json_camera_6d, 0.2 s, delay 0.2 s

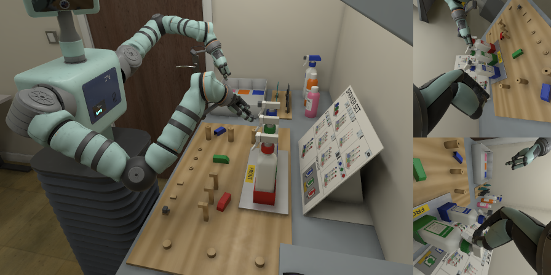R 136 -64 856, 72 66 21, 24 -52 82, 5, tips 13 27 104, 13 52 105, 6 38 53. L 80 -245 1115, 37 72 58, -36 -47 81, 0, tips 18 -37 67, 14 -40 105, 5 -37 62. Base. Camera 647, -5 -85 -52
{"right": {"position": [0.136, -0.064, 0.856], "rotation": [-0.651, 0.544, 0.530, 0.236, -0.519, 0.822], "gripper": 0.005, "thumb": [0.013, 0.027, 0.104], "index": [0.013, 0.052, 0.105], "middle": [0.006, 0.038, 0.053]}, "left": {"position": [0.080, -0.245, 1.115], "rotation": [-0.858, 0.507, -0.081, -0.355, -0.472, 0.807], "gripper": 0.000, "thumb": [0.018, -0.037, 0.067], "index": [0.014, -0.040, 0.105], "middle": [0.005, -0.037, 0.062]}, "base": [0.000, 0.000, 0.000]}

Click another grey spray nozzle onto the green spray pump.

{"right": {"position": [0.136, -0.064, 0.857], "rotation": [-0.649, 0.544, 0.531, 0.235, -0.521, 0.821], "gripper": 0.000, "thumb": [0.015, 0.046, 0.097], "index": [0.016, 0.033, 0.098], "middle": [0.006, 0.038, 0.053]}, "left": {"position": [0.080, -0.245, 1.116], "rotation": [-0.858, 0.507, -0.081, -0.355, -0.472, 0.807], "gripper": 0.000, "thumb": [0.018, -0.037, 0.067], "index": [0.014, -0.040, 0.105], "middle": [0.005, -0.037, 0.062]}, "base": [0.000, 0.000, 0.000]}
